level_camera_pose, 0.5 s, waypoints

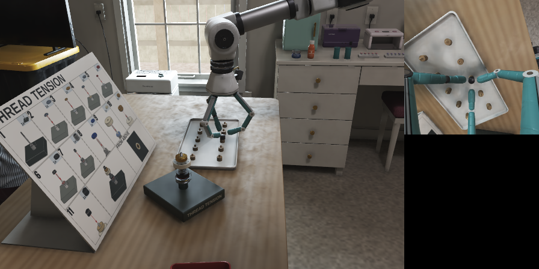R 41 485 925, 0 100 0, 39 0 -92, 27, tips 0 -20 167, 17 10 167, -18 10 167. Base. Camera 494, -1 45 89, 100 3 0
R510621481500600500539500408027t500500500i500500500m500500500 B500500500

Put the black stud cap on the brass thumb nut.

R510625481500600500538500408021t500502500i497499500m503499500
